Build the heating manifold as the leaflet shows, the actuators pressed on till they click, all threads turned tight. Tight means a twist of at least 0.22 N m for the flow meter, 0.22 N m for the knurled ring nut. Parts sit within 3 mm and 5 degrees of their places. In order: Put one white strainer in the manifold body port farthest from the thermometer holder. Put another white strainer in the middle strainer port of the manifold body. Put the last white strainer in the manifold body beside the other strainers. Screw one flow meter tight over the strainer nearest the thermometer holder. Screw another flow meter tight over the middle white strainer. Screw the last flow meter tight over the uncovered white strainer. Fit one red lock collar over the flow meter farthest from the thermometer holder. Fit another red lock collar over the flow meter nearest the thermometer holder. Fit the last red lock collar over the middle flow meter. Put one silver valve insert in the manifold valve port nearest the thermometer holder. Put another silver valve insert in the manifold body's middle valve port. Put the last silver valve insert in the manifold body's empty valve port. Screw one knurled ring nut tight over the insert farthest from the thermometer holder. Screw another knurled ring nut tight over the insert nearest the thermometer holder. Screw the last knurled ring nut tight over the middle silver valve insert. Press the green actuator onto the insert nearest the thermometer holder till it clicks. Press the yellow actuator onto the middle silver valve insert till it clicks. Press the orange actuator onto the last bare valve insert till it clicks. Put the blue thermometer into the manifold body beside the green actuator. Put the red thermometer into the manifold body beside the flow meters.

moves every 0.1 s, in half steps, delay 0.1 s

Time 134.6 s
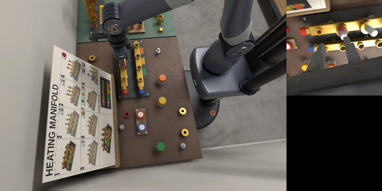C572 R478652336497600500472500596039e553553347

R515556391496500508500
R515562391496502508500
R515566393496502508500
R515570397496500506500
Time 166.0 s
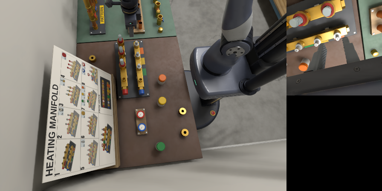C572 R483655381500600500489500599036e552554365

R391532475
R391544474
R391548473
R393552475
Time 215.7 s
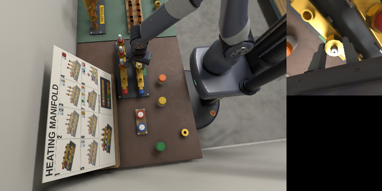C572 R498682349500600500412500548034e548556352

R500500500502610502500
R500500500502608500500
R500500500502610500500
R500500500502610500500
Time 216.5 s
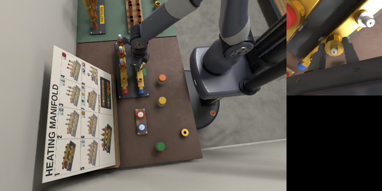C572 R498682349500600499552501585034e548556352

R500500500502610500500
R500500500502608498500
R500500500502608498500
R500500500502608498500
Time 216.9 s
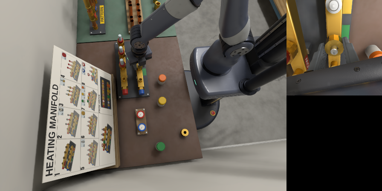C572 R497682349500600499598501519034e548556352

R500500500502606498500
R500500500502608498500
R500500500502610498500
R500500500500606498500
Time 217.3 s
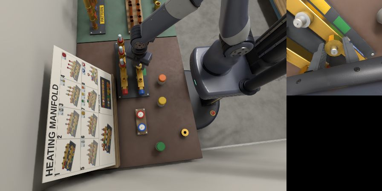C572 R497682349500600500582500443034e548556352

R500500500500590500500
R500500500500572500500
R500500500500540500500
R500500500500514500500
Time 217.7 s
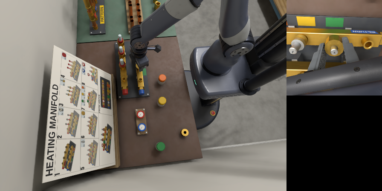C572 R497682349500600499535500406034e548556352

hold
hold
R500500500500498500510
hold
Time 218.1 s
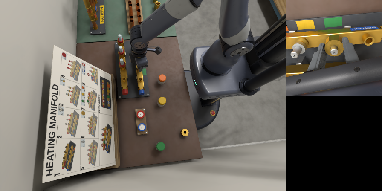C572 R497682349500600499532500405035e548556352

hold
hold
R500498502500492500500
R500498502500456500500
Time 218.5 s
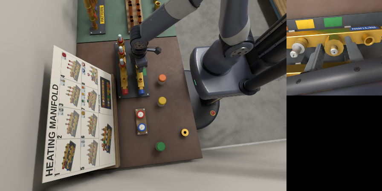C572 R497682348500600500533500406044e548556352

R502498502500414500500
R502500500500396500500
R502500500498394500500
R500500500498392500500
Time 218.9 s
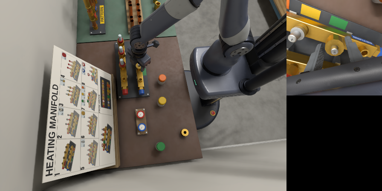C572 R497682348500600500582500442044e548556352

R500498502500390500500
R502498502500392500500
R502498500500390500500
R502500500498390500500
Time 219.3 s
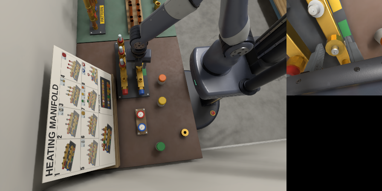C572 R497682349500600500598500519044e548556352

R500500500498390498500
R500500502500392498500
R502498502500392500500
R502498502498390500500
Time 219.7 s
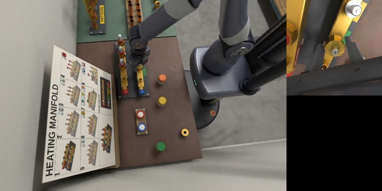C572 R497682349501600500553500585044e548556352

R502500500498392500500
R502500500500392500500
R502500500500392500500
R500498502498392500500
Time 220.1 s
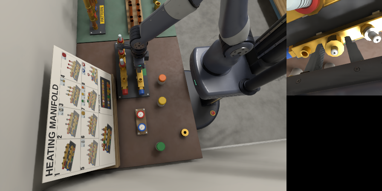C572 R497682348500600500475500597044e548556352

R500498502498392500500
R500498502500390500500
R502500500500392500500
R502500500500390500500
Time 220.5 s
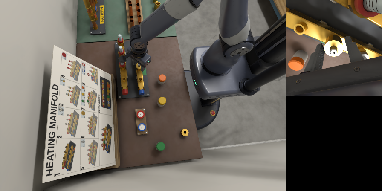C572 R497682349500600500413500549044e548556352

R500500500498394500500
R500498500498410500500
R502498502500430500482
R502498502500460500500
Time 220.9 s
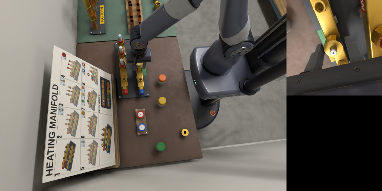C572 R497682349500600500402500478044e548556352

hold
hold
R500500500500508502500
R500500500500546502500
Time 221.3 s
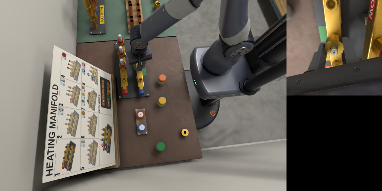C572 R497682349500600500405500468035e548556352

R500500500500588500500
R500500500500610500500
R500500500502614500500
R500500500502614500500
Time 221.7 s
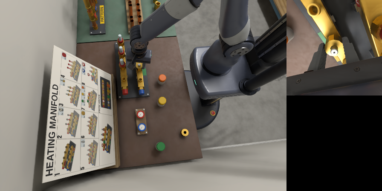C572 R498682349500600500405500530034e548556352

R500500500502614500500
R500500500502614500500
R500500500502612500500
R500500500502614500500
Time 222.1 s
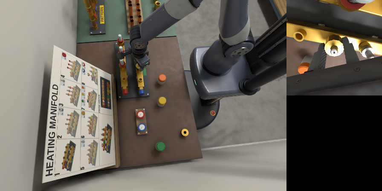C572 R498682349501600500459501591034e548556352

R500500500502612500500
R500500500504610500500
R500500500504612500500
R500500500502612500500
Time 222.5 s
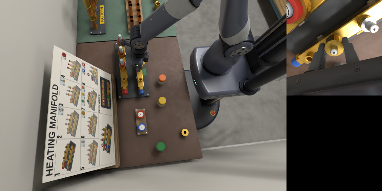C572 R498683349500600499540501592035e548556352

R500500500502614500500
R500500500502614500500
R500500500502612498500
R500500500502600498500
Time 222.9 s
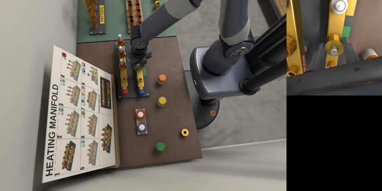C572 R497683349500600499595501531034e548556352

R500500500502588498500
R500500500502568498500
R500500500502548498500
R500500500500528498500
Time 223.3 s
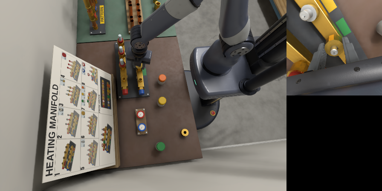C572 R497683349500600500597500475035e548556352

hold
hold
R500500500500506500512
hold
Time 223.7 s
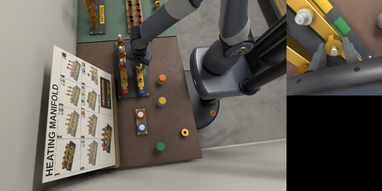C572 R497683348500600500595500468035e548556352

R500500502
hold
hold
hold
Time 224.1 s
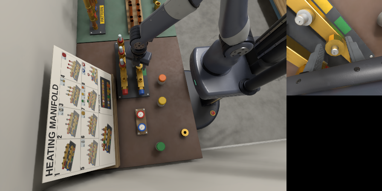C572 R497683349500600500594500466047e548556352

hold
R502498500
hold
hold
R502500500
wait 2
R502482502
R504464500
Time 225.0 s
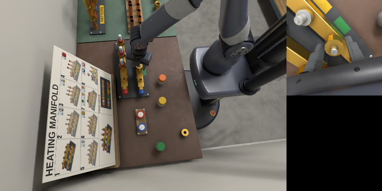C572 R498681348500600500594500466047e549556352

R509442488500494500500
R521432471500484500500
R541448444500468500500
R560474419500454500500
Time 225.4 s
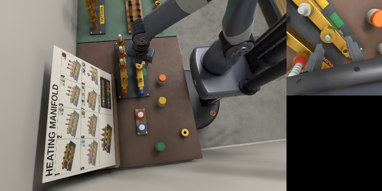C572 R502669342500600500598500478047e560550350

R567496406500442500500
R571506402498432500500
R571512402498424498500
R569516404500420498508
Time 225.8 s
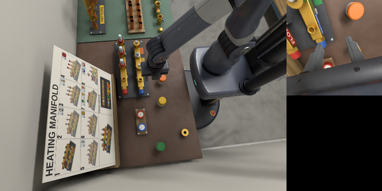C572 R517670321500600500596500527047e568547342

R569518404500416500500
R569518402498414500500
R569520402498414498500
R569522404498418498500
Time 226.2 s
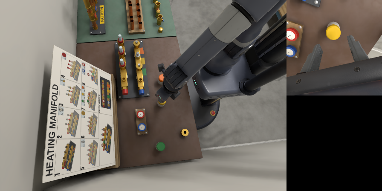C572 R532674299500600501562500579055e571548332

R569524402498422498500
R569526402498424498500
R567530402498430498500
R563536409498442500500
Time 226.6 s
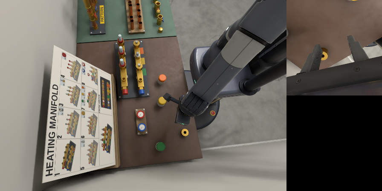C572 R547679279500600500511500599055e574552319

R554544425500458500500
R541550444500474498500
R522544467498488498500
R507530488
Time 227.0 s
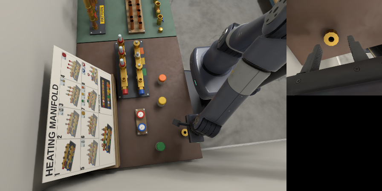C572 R556689266500600501489499599055e575558306

R502516500
hold
hold
hold
hold
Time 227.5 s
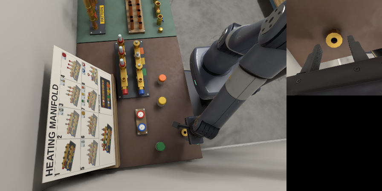C572 R557691266500600500489500599055e574560305

hold
hold
R498498502
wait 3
R502518502500488500500
R502534502500478500500
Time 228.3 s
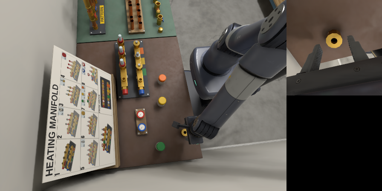C572 R556691266500600500488500599055e574560304

R500534500500474500500
R500522500500476500471
R500512502500486500500
R500506502
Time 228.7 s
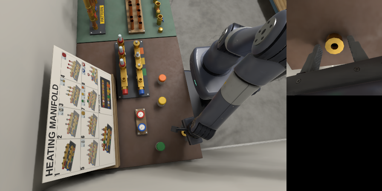C572 R556698265500600500471500596046e572564300

R500504502
hold
hold
R500484502
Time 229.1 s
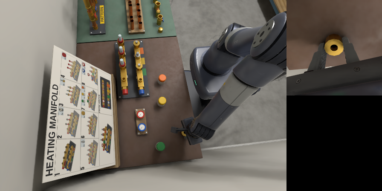C572 R556698266500600500470500596034e572564300

R498464504498498500500
R493434512498488500500
R485412527500478500500
R471416554500462500500
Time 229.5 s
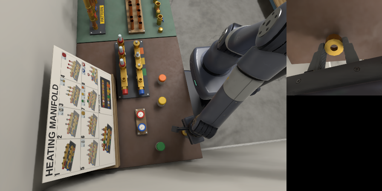C572 R555688267500600499465501594034e575556310

R454432578500448500500
R445454595502436500500
R439468603502426500500
R437480605500422500500
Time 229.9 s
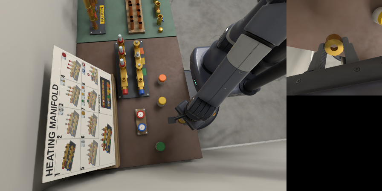C572 R545675284500600500430501571034e575548327

R437482603500418502500
R439484603500414502500
R439484605502412500500
R437486605502412500500
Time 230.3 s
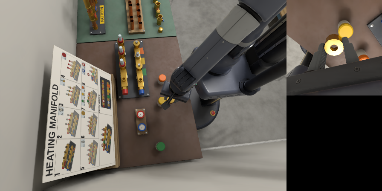C572 R532671306500600499401500517034e573546339

R437486605500410502500
R437486603500412502500
R437488603502416502500
R435490607502420500500
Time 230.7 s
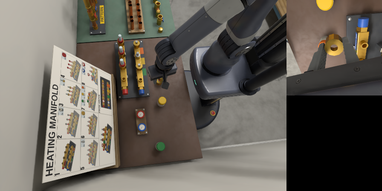C572 R518668329500600499412500453034e570546347

R435492605500426500500
R435494607500432502500
R437498605500442502500
R445504591502460500500
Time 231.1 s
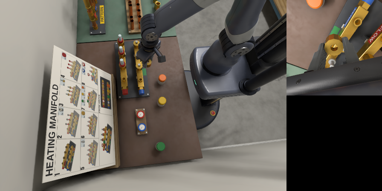C572 R504667351500600499447499415034e563548355

R452508577502476500500
R469512552500488502500
R483514529500496502500
R495508510
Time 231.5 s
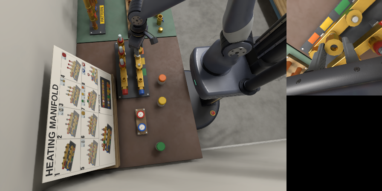C572 R496669365500600499462499408034e556552360

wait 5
R502500500
hold
hold
hold
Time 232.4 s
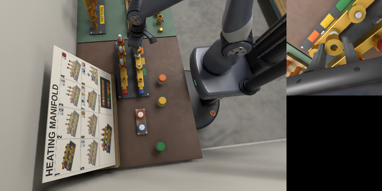C572 R495670366499600500462499408034e555552360

R502514500
R502530500
R500532500
R500526502
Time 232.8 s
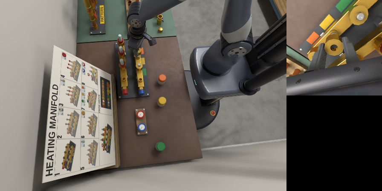C572 R495675366500600500462500408034e552554360

R502526502
R502530500
R502528500
R502520500
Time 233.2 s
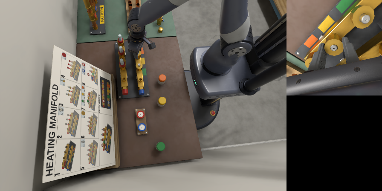C572 R495681366500600500462500408035e548556361

R502510500
hold
hold
R502506500500548500500
R502506500502594500500
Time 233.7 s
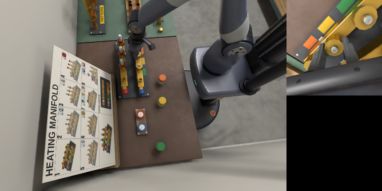C572 R495681366499600500459499409034e548557361

R502506500502614500500
R502506498502614500500
R502506498502614500500
R502506498500612500500
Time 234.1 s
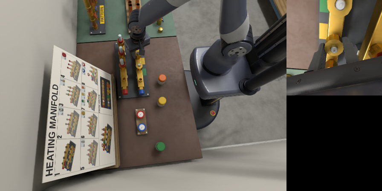C572 R495681366499600500405499469034e548556361

R502506498500614500500
R502504498500614498500
R502504498500614498500
R502504498500614500500
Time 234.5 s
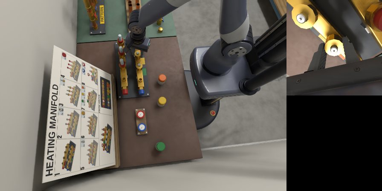C572 R495681366499600500413499550034e548557361

R502504498500616500500
R502504498500614498500
R500504498500614500500
R500504498502614500500
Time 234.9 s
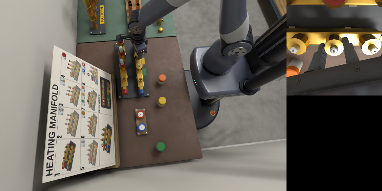C572 R496681366500600500479500598034e548557361

R500504498500616500500
R500504498500616500500
R500504498502616500500
R500504498502614500500
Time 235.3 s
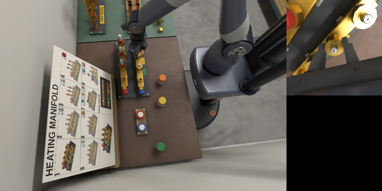C572 R496682366500600500559500581034e547557361

R500504498502616500500
R500504498502616500500
R500504498502616500500
R500504498500614498500
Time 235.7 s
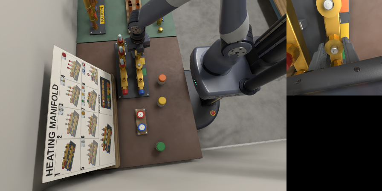C572 R495682366500600500600500509034e547557361

R500504498500614498500
R500504500500614500500
R500504500500616500500
R500504500500612498500
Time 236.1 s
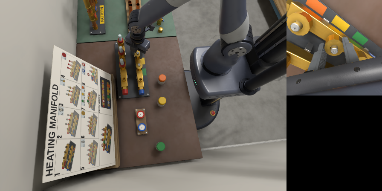C572 R495682366499600499574500432034e547557361

R500504500500598500500
R500502498500574500500
R500502498500544498500
hold
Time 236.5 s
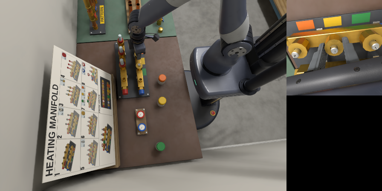C572 R495682366499600499519500402034e547557361

hold
hold
R500504498500500500510
hold
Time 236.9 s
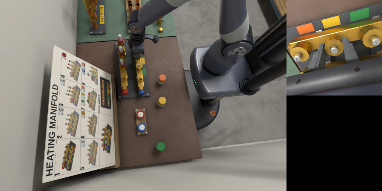C572 R495682366499600500516500401035e547557361

hold
hold
R502498502500476500500
R502498502500434500500
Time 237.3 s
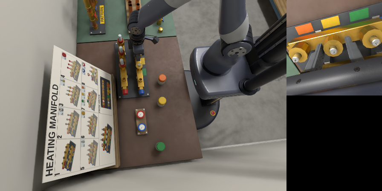C572 R495682366500600500522500403044e547557361

R502498500500402500500
R502498500498392500500
R502498500498390500500
R502498500500392500500
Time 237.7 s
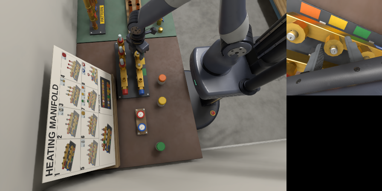C572 R495682366500600499583500445044e547557361

R502498500500390500500
R502500500498390500500
R500500502498392500500
R500500502500390500500
